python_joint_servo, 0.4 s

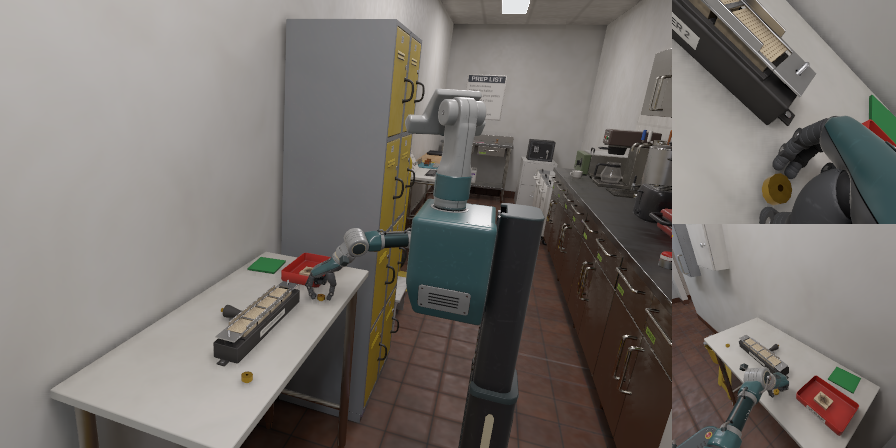R joints -6 68 -10 121 44 -56 30, 446 -301 18, -1 -2 -100, 99 14 -1, 35, tips 15 22 124, 24 72 125, 6 72 126, -10 40 66, -22 40 59. Torso joints 731. Base. Camera -16 953 665, 31 -91 -28, -94 -34 6
arm.servo_j([-0.110, 1.179, -0.176, 2.109, 0.770, -0.971, 0.519])
arm.gripper.move(0.035)
arm.move_thumb(0.015, 0.022, 0.124)
arm.move_index(0.024, 0.072, 0.125)
arm.move_middle(0.006, 0.072, 0.126)
arm.move_ring(-0.010, 0.040, 0.066)
arm.move_little(-0.022, 0.040, 0.059)
torso.move(0.731)
base.move(0.000, 0.000, 0.000)

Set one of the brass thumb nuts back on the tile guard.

arm.gripper.move(0.022)
arm.move_thumb(0.015, 0.029, 0.124)
arm.move_index(0.024, 0.065, 0.125)
arm.move_middle(0.006, 0.063, 0.126)
arm.move_little(-0.021, 0.040, 0.059)
